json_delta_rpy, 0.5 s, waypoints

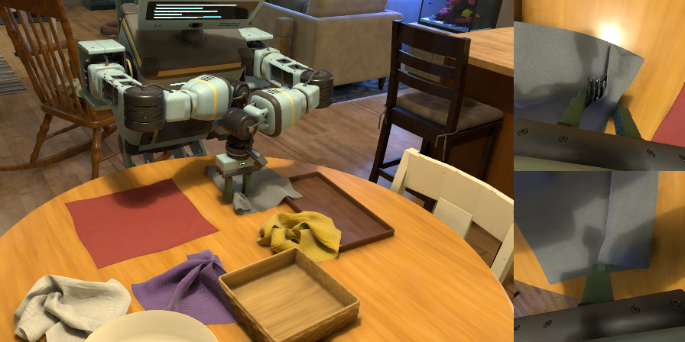R 325 50 36, 1 1 -100, -1 -100 -1, 0. L 498 -26 17, 0 0 -100, -1 -100 0, 39. Base. Camera 1532 -611 717, -75 47 -47, 51 86 5

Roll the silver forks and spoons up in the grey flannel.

{"right": {"grip": 0.01}, "left": {"position": {"x": -0.3, "y": 3.5, "z": 32.2}, "grip": 0.50}, "base": {"forward": 0.0, "left": 0.2, "turn_left": 0.0}}
